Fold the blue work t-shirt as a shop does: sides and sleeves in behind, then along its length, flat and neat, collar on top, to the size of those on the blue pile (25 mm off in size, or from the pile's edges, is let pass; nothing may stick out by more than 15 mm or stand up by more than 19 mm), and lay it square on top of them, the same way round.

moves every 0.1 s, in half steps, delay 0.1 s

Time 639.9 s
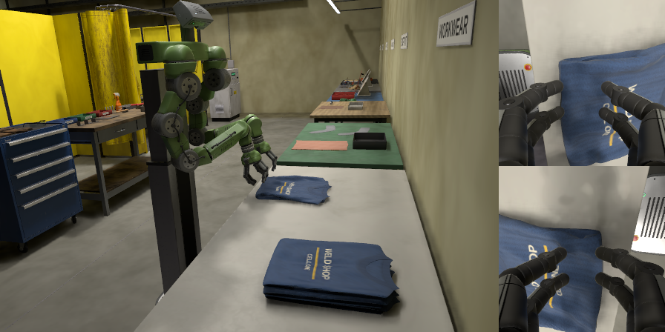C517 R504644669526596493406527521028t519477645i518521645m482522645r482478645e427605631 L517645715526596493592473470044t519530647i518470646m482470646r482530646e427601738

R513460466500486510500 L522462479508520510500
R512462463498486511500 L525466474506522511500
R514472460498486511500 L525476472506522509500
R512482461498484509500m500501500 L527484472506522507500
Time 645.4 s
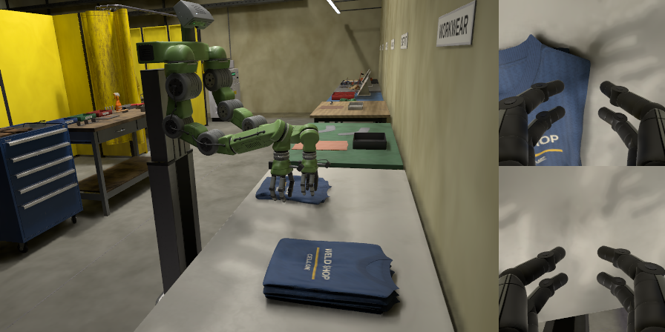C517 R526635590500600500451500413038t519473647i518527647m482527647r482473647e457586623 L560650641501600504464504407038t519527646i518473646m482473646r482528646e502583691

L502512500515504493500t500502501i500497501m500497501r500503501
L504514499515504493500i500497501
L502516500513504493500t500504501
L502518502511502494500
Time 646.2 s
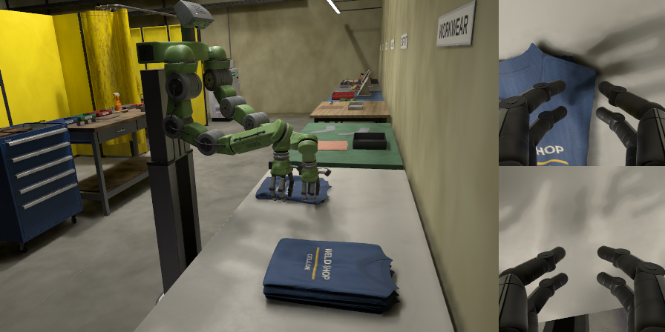C517 R526635590500600500451500413038t519473647i518527647m482527647r482473647e457586623 L562657641509597521461523411037t519527647i518473647m482474647r482527646e504578682

L498516502503500497500
L498512502
L498506502
L499502504
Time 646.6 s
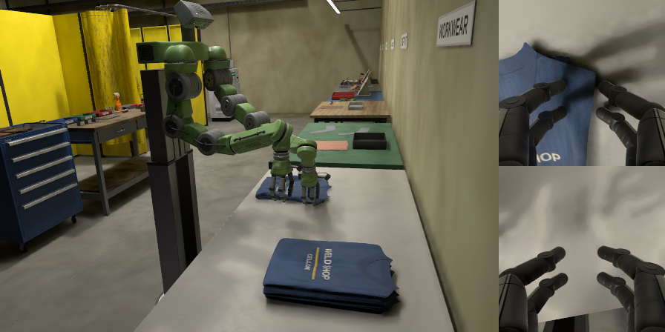C517 R526635590500600500451500413038t519473647i518527647m482527647r482473647e457586623 L562660641511597524461526412038t519527647i518473647m482474647r482527646e504577680

hold
hold
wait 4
Lt500495500i500505500m500505500r500495500
L497500505
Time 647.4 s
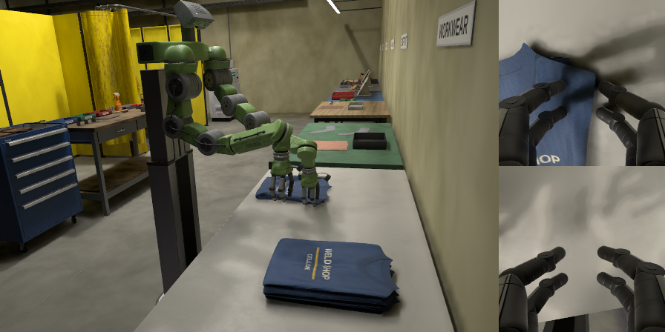C517 R526635590500600500451500413038t519473647i518527647m482527647r482473647e457586623 L562661641511597523461526412038t519527647i518473647m482474647r482527646e505577680

L499500506t500495500i500505500m500505500
L500500508t500495500i500505500m500505500r500495500
L500500508t500495500i500505500m500505500r500495500
L500500508t500495500i500505500m500505500
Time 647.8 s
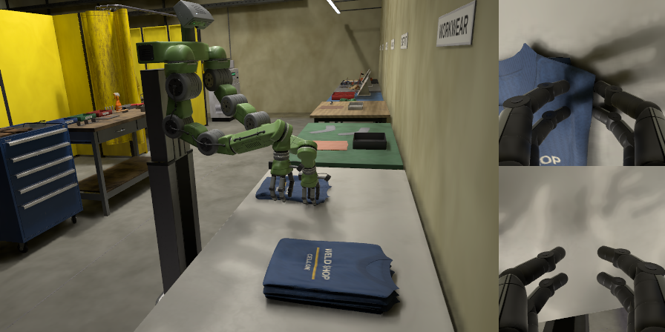C517 R526635590500600500451500413038t519473647i518527647m482527647r482473647e457586623 L562661642511597523461526412026t519521647i518478647m482479647r482522646e505578681

L502500508t500495500i500505500m500505500r500495500
L500500508t500495500i500505500m500505500r500495500
L500498508t500495500i500505500m500505500
Lt500495500i500505500m500505500r500495500
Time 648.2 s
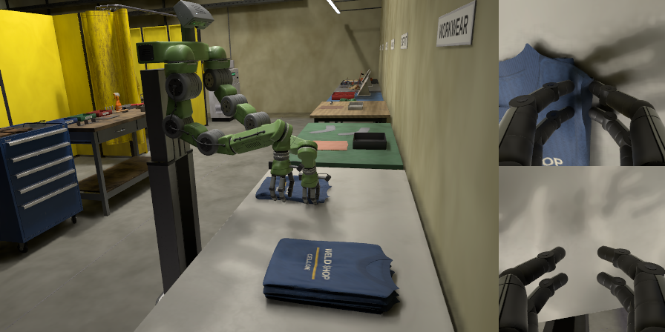C517 R526635590500600500451500413038t519473647i518527647m482527647r482474647e457586623 L562662643511597523461526412014t519515647i518484647m482484647r482516646e505578681

L499496506t500495500i500505500m500506500r500495500
L499494504t500495500i500506500m500506500r500495500
L499494504498500500500t500495500i500506500m500506500r500495500
L499492504496500501500t500494500i500507500m500506500r500495500
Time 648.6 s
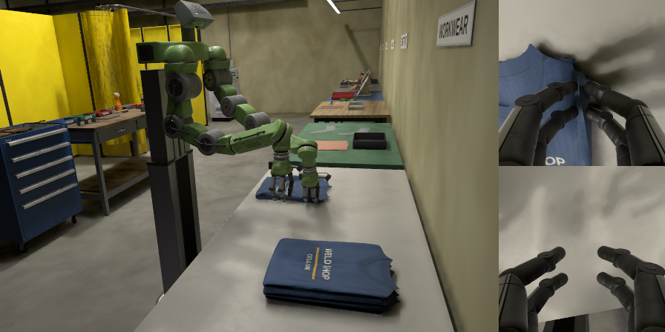C517 R526635590500600500451500413038t519473647i518527647m482527647r482473647e457586623 L563661643511597524461526412005t519509647i518489647m482489647r482511647e504579682

L497490505497500503500t500494499i500507499m500507499r500494499
L497488505497500503500t500493499i500509498m500508499r500493499
L498488502494500501500t500497499i500505498m500509499r500492499
L498490502494500501500t500492496i500511495m500510495r500491496
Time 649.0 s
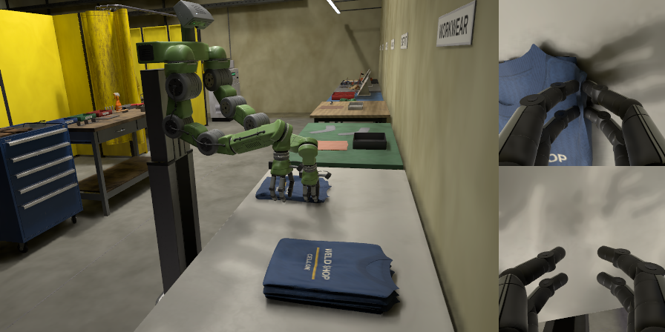C517 R526635590500600500451500413038t519473647i518527647m482527647r482473647e457586623 L563660644509597521461523411001t519507648i518490649m482492648r482510648e504580684

L499490504t500482491i500526487m500524487r500476488
L499490504t500474485i500537477m500535476r500465477
L498494502t500471482i500541473m500539473r500461474
hold
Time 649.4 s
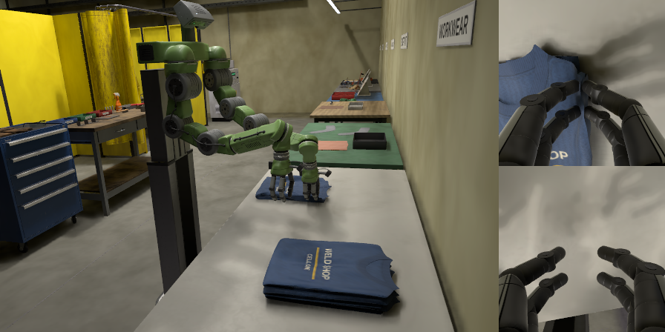C517 R526635590500600500451500413038t519473647i518527647m482527647r482473647e457586623 L563658644509598519460521410000t518507648i518490648m482493648r482510648e503581685

hold
Lt500471483
hold
L499494504
L497490507498498500500
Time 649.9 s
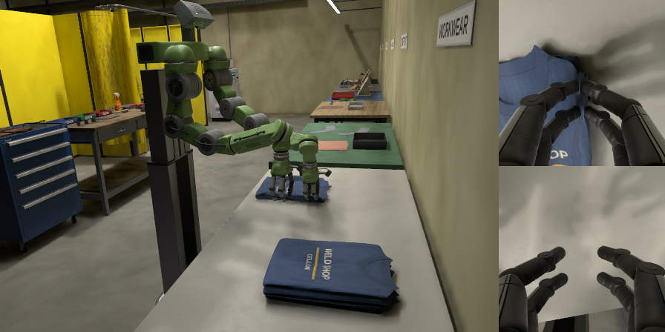C517 R526635590500600500451500413038t519473647i518527647m482527647r482473647e457586623 L563658643508598519460521411000t518507648i518490648m482493648r482510648e503581685

L497484507
L496476509496498501500
L497468513496496501500
L497462515495494503500
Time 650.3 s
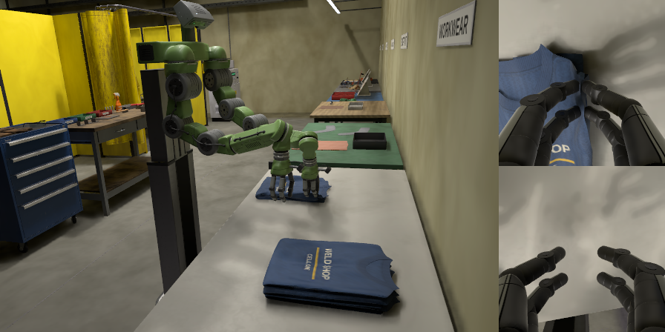C517 R526635590500600500451500413038t519473647i518527647m482527647r482473647e457586623 L562654645508598517462519410000t518507648i518490648m482493648r482510648e502582687

L496456517495494503500
L495452522492494502500
R501498504 L493450526492492502500
R503498505 L494452528493488504500
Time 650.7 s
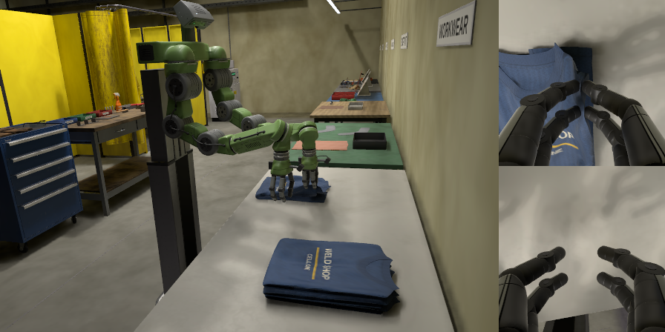C517 R526635590500600500451500413038t519473647i518527647m482527647r482474647e457586623 L562645648506599512466513407000t518507648i518490648m482493648r482510648e501583691

R506498511500498500500 L493454532495486503500
R511498514 L492456539495486503500
R516498517500498500500 L489458545493482504500
R519498520500496498500 L488460550492478502500
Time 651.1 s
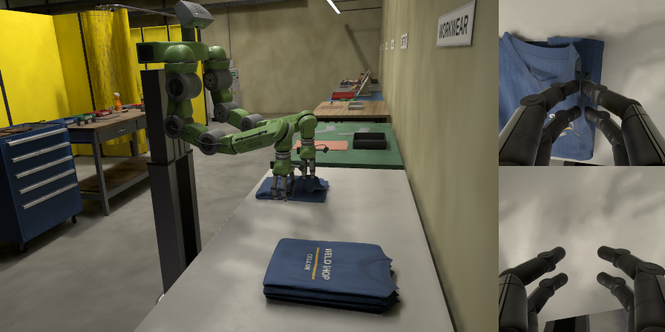C517 R528635592500600500451500413038t519473647i518527647m482527647r482473647e458585623 L560635655503600507475508404000t518507648i518490648m482493648r482510648e499583697

R522498526500496498500 L487462554492476502500
R527496531500496500500 L486464558493476504500
R532496536500494500500 L485468561495474503500
R536498541500494500500 L485474561497472503500
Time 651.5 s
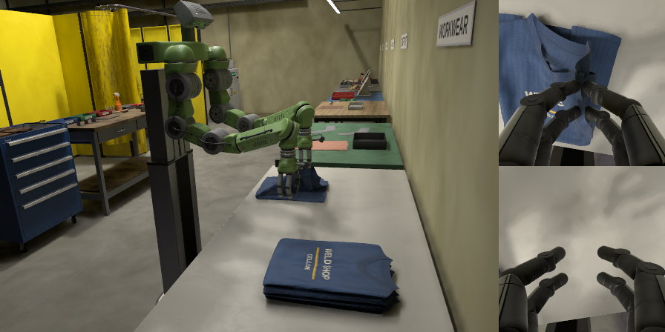C517 R533635597500600500454500411038t519473647i518527647m482527647r482473647e461585624 L558627666501600501492501400000t518507648i518491648m482493648r482510648e495584705

R539500549500494498500 L484478559498472502500
R543502554500492498500 L486480558500472502500
R549502563500492500500e520500508 L486482556500474502500e481482527
R554506570500492500500 L485484554500474502500
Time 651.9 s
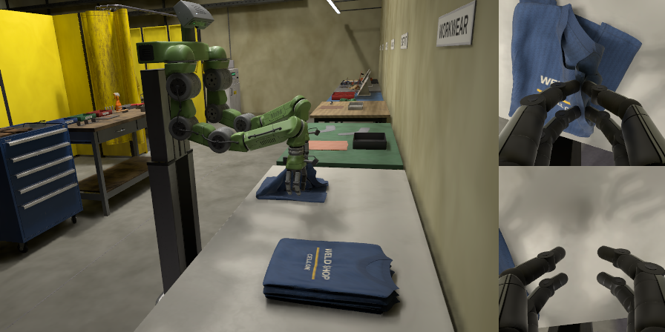C517 R543635607500600500459500409038t519473647i518527647m482527647r482473647e467584626 L555623678500600500512500401000t518507648i518491648m482493648r482510648e490584712

R556508576500492500500 L486488550500474502500
R554512578502490498500 L486490548502476502500
R551512575502492498500 L487490544502478500500
R546512568502492498500 L489492541500478500500
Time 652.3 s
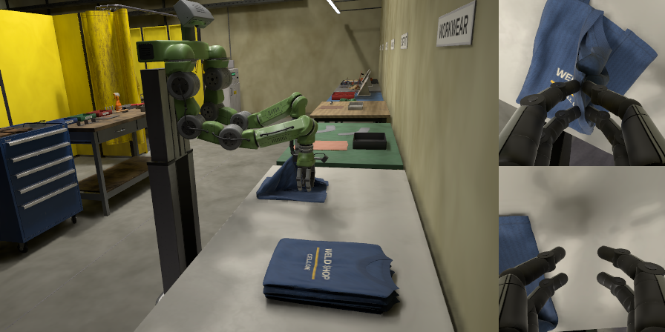C517 R555638623500600500465500406038t519473647i518527647m482527647r482473647e477583630 L552620689500600500529500404000t518507648i518491648m482493648r482510648e486582718

R537512557 L489494535500480500500
R529514547500496498500 L490494531502484500500
R523514538500496498500 L491496524502488502500
R517516533 L494496520500490502500
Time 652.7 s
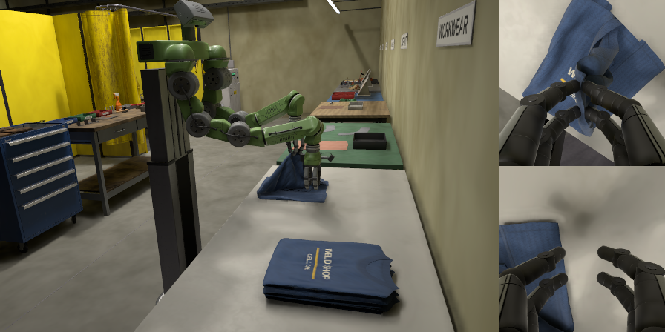C517 R563641635500600499468499405038t519473647i518527647m482527647r482473647e485581635 L551619696500600500542500409000t518507648i518491648m482493648r482510648e482582721

R516516527502498498500 L495498513500492500500
R513516524502496500500 L495498507500494500500
R511514520 L497498503
R508514517
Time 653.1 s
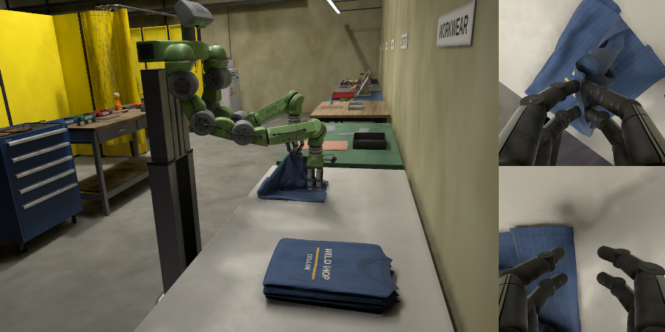C517 R566645640499600500471500404038t519473647i518527647m482527647r482473647e489580637 L550619698500600500546500411000t518507648i518491648m482493648r482510648e481582722

R505514513500500498500
R502510510
R499508506
R499506504
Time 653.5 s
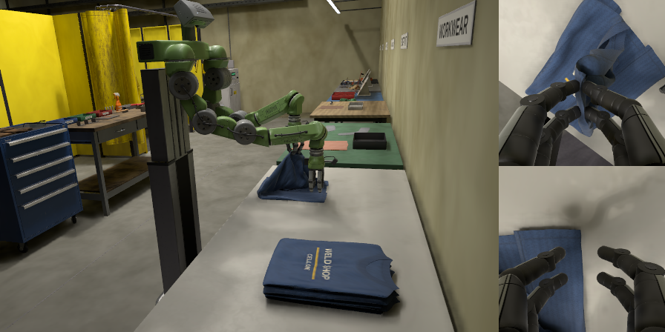C517 R568648643500600500471500404038t519473647i518527647m482527647r482473647e490580639 L550619699499600500546500411000t518507648i518490648m482493648r482510648e481581722

R500504502
hold
R498500500
hold
hold
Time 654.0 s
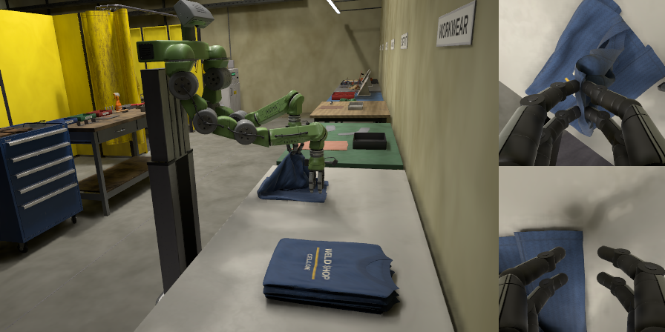C517 R568649644500600500471500404038t519473647i518527647m482527647r482473647e491580639 L550619698499600500546500411000t517507648i518490648m482493648r482510648e481581722

hold
hold
R498498498
R497498497 L497498497
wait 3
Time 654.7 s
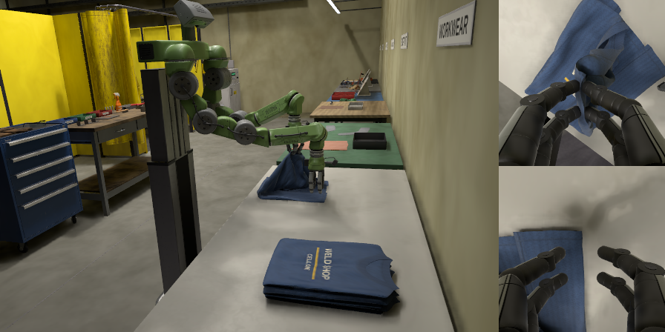C517 R568649643500600500471500404038t519473647i518527647m482527647r482473647e491580639 L550619698499600500546500411000t517507648i518490648m482493648r482510648e481581722

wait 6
R496500499502498500500
R496502499504498499500
R495504497506500499500
R497506497509500496500
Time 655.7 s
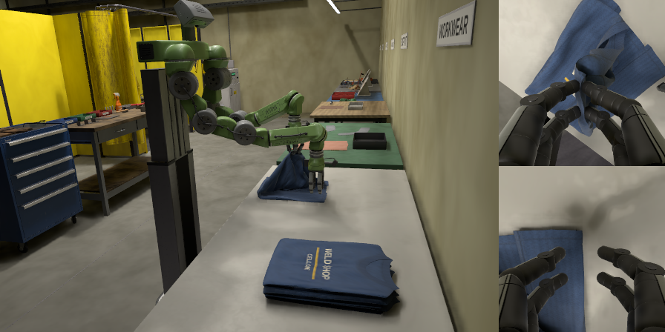C517 R568649643501600502472502404038t519473647i518527647m482527647r482473647e490580638 L550619698499600500546500411000t517507648i518490648m482493648r482510648e481581722

R497510495511500495500
R495514495514500497500
R495516497514500497500
R497518497511500495500
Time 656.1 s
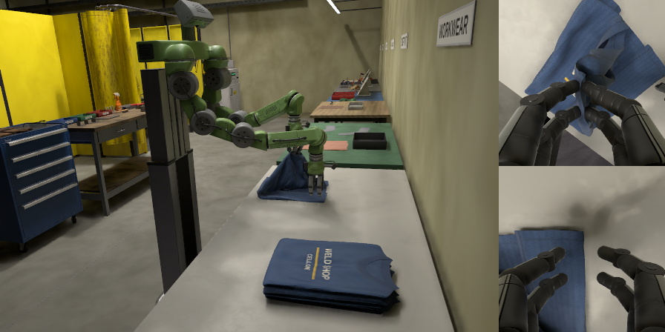C517 R567652643503599510472511405038t519473647i518527647m482527647r482473647e489583636 L550619698499600500546500411000t517507648i518490648m482493648r482510648e481581722

R496520499511500495500
R496524499509500496500
R498524498508500498500
R498522500
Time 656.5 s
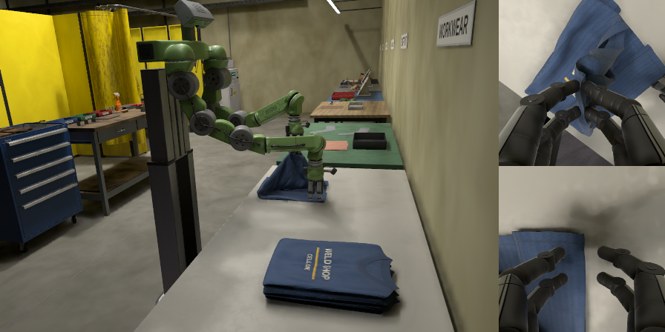C517 R567657643505598517472518406038t519473647i518527647m482527647r482473647e487585634 L550619698499600500546500411000t517507648i518490648m482493648r482510648e481581722

R498520500504500499500 L498500500
R498518500
R498512500
R498506500
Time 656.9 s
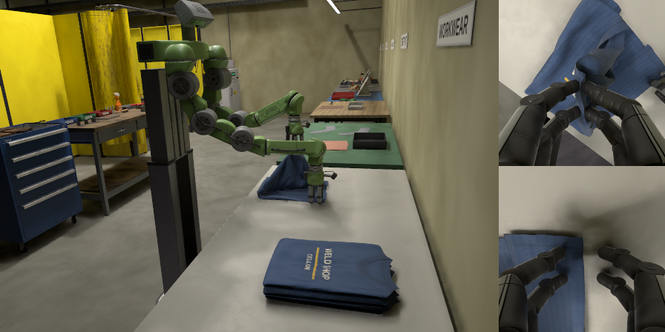C517 R567661643505598520472521406038t519473647i518527647m482527647r482473647e488586633 L550619698499600500546500411000t517507648i518490648m482493648r482510648e481582722

hold
hold
R497502503t500506500i500495500m500495500r500505500
R499502504500500498500
R499502506t500506500i500495500m500495500r500505500
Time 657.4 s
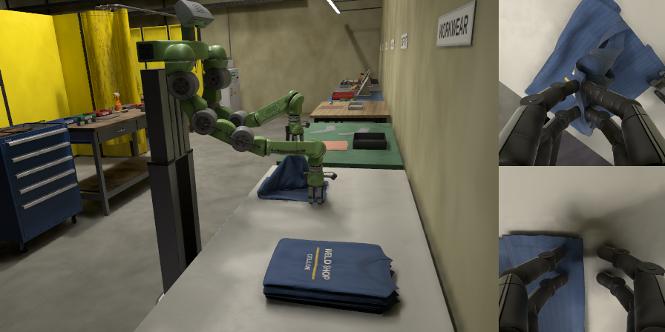C517 R568662643506598520472520406033t519476647i518525647m482525646r482475647e488586633 L550619698499600500546500411000t517507648i518490648m482493648r482510648e481582722

R499502506t500506500i500495500m500495500r500505500
Rt500506500i500495500m500496500r500505500
R499500504t500506500m500496500r500505500
R499500506t500506499i500496500m500496500r500505500
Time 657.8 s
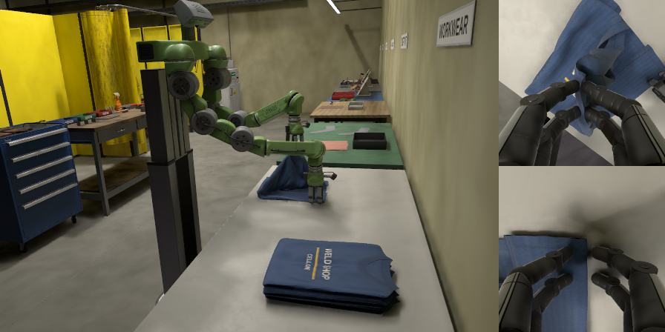C517 R568662644506598519472520406019t519484647i518518646m482519646r482481647e488586634 L550619698499600500546500411000t517507648i518490648m482493648r482510648e481582722

Rt500506499i500496500m500496500r500505500
R499498504t500505500i500496501m500496501r500505500
R499498504t500504500i500496500m500496500r500505500
R499498504t500504500i500495500m500496500r500505500
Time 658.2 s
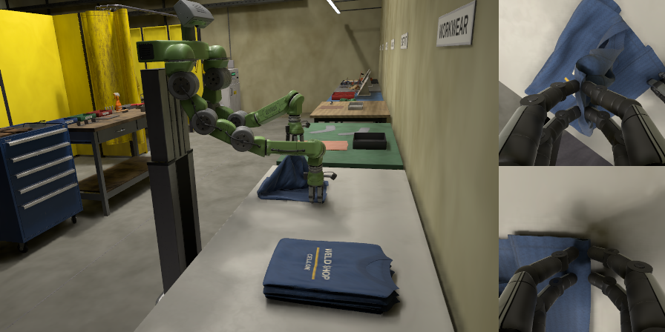C517 R568662645506598520472521406008t519490646i518514647m482515647r482487647e488586634 L550619698499600500546500411000t517507648i518490648m482493648r482510648e481582722

R499500504t500505500i500494500m500495500r500505500
R499500504t500505500m500495500r500506500
R499500504t500505500i500494500m500495500r500506500
Rt500506500i500493499m500494500r500506500
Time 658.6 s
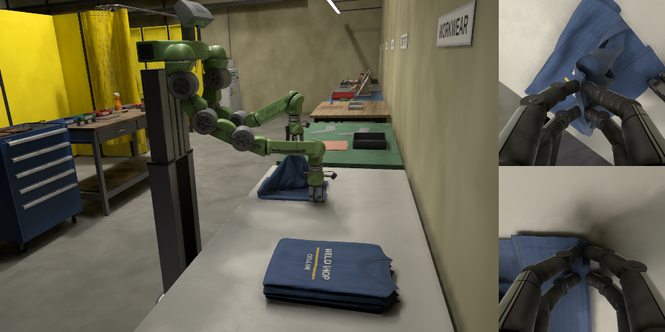C517 R568662646506598520472521406001t519494647i518511648m482511647r482491647e488586635 L550619698499600500546500411000t517507648i518490648m482493648r482510648e481582722

Ri500492498m500493499r500507499
Rt500502499i500496498m500492499r500507499
Rm500491498
Rt500513494i500482492m500483492r500516492
Rt500522489i500470484m500471483r500529483
Rt500529483i500460475m500462474r500538473
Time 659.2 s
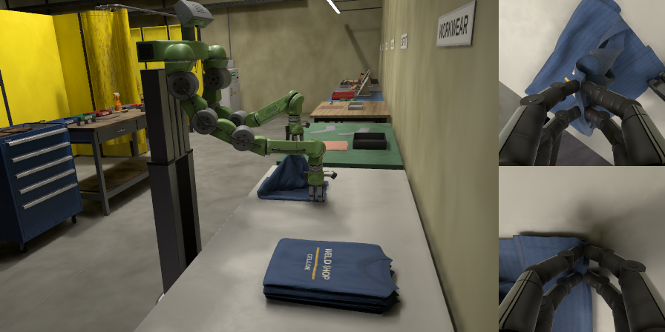C517 R569662646507598520472521406000t519496648i518511648m482509648r482494648e489586635 L550619698499600500546500411000t517507648i518490648m482493648r482510648e481582722

Ri500460474
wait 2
R496502499t500522486i500465479m500468479r500531479
R496500499t500504494i500485491m500488491r500511491
R496496501t500484499i500508498m500510498r500487498
R498492500498502502500t500481499i500516499m500517499r500480499e502500500 Le496486501
R498486500497502503500t500477500i500520500m500520500r500477500
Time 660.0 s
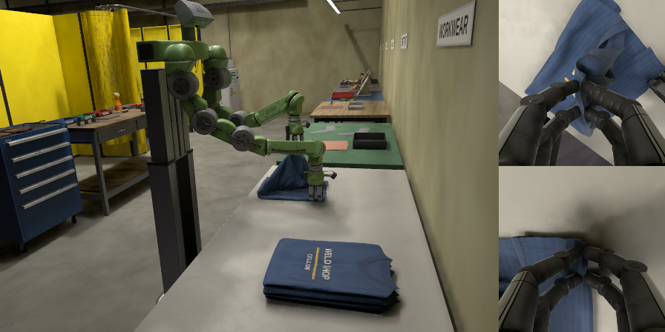C517 R568662646506598520472520406006t519489646i518511645m482511645r482491645e488586635 L550619698499600500546500411000t517507648i518490648m482493648r482510648e481582722

R498482502496500501500t500488500i500513501m500513501r500486501
R497484505494500501500t500496500i500504500m500505500r500495500
R499488506493500504500
R500490508493500504500m500499500r500501500
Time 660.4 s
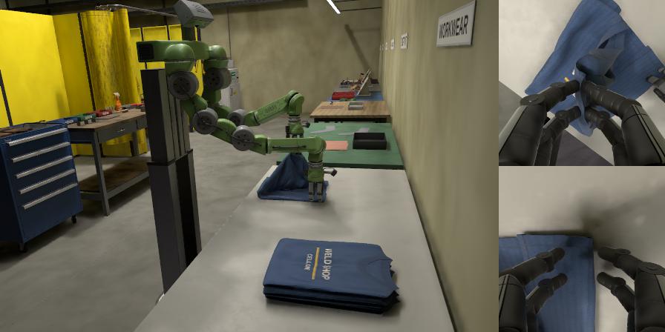C517 R568659647505599516471517406038t519473646i518527646m482527646r482473646e489586636 L550619698499600500546500411000t517507648i518490648m482493648r482510648e481580722

R501492514490500502500
R501494516488500503500
R500494518488500503500
R500498516490500502500
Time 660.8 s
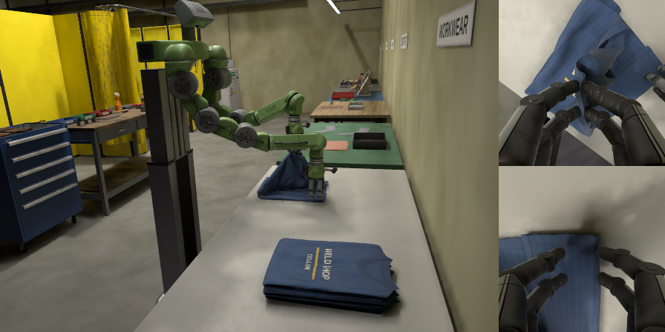C517 R569658649502600509471509405037t519474646i518526646m482526646r482474646e491583639 L550619698499600500546500411000t517507648i518490648m482493648r482510648e481580722

R501500512492500502500
R500506508493500504500
R499510506494500501500
R499512504496500501500
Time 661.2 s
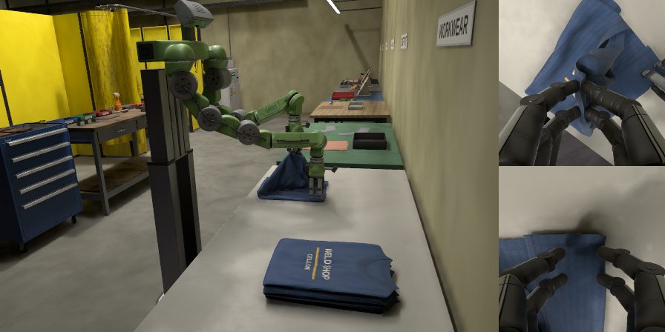C517 R569659652500600503471502404037t519474646i518526646m482526646r482474646e493581642 L550619698499600500546500411000t517507648i518490648m482493648r482510648e481580722

R498512500496500501500
R498508500
R496506501
Ri500498500m500498500r500501500
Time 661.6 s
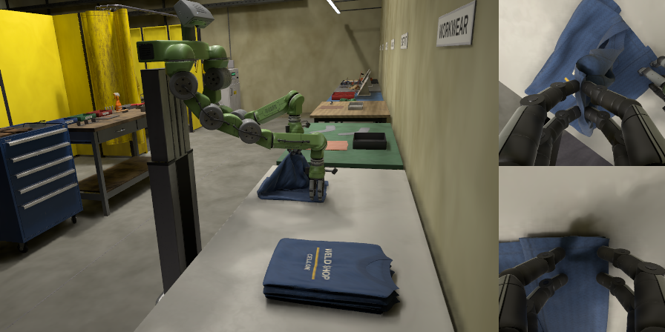C517 R570661652500600500471500404037t519474646i518526646m482526646r482474646e495580643 L550619698499600500546500411000t517507648i518490648m482493648r482510648e481580722

Rt500504499i500493498m500493498r500506498
Rt500506499i500491498m500491498r500509498
hold
Rt500502500i500498500m500498500r500502500
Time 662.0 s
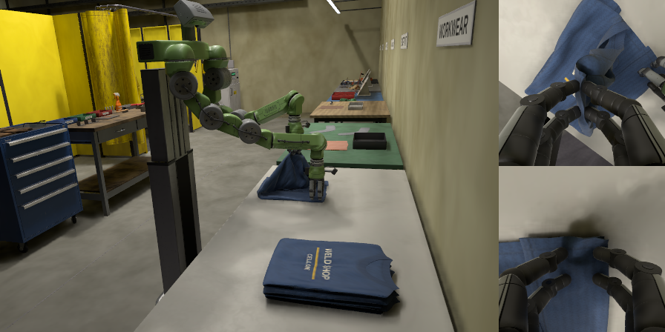C517 R570661652500600500471500404026t519478645i518520645m482519645r482480645e495580643 L550619698499600500546500411000t517507648i518490648m482493648r482510648e481580722

R498500498r500500501
R498502498i500501501m500501501r500498501
R498502498i500502501m500502501r500498501
R498502498t500500501
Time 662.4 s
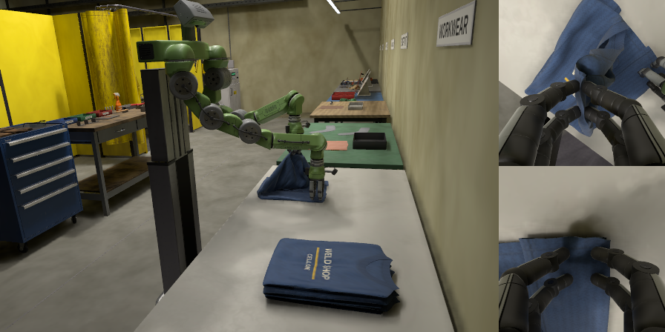C517 R570662652500600500471500404024t519479646i518519645m482519645r482481645e495580643 L550619698499600500546500411000t517507648i518490648m482493648r482510648e481580722

R498502498
R496504499
Rm500501501r500499501
R496504499i500501501
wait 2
R496506499
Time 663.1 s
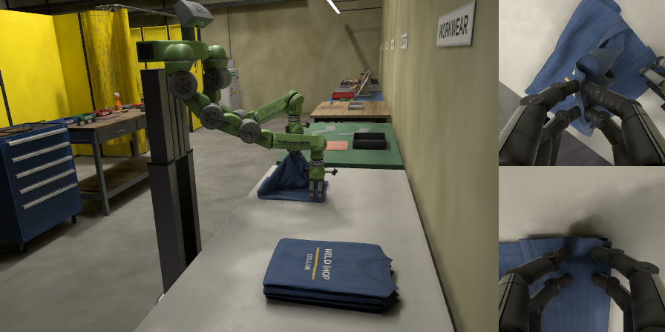C517 R570662652500600501471501404024t519479646i518519646m482519646r482480646e495580643 L550619698499600500546500411000t517507648i518490648m482493648r482510648e481580722

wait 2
Rt500505498i500493498m500493498r500507498
R496504499t500514495i500481493m500481493r500519493
Rt500522491i500470486m500470486r500530486
Rt500521491i500472485m500472485r500528485
